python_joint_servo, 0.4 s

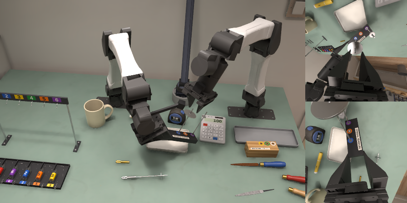R joints 26 20 87 71 68 92, 348 -45 123, -14 36 -92, 92 40 1, 39. L joints 41 7 78 70 80 12, 301 41 213, 20 -40 -89, 55 80 -24, 30. Camera 1100 -8 891, -76 -9 -64, -12 99 0
right.servo_j([0.446, 0.350, 1.521, 1.244, 1.179, 1.611])
right.gripper.move(0.039)
left.servo_j([0.714, 0.115, 1.366, 1.223, 1.399, 0.203])
left.gripper.move(0.030)

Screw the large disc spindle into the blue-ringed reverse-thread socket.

right.gripper.move(0.029)
left.servo_j([0.812, 0.115, 1.375, 1.223, 1.438, -0.511])
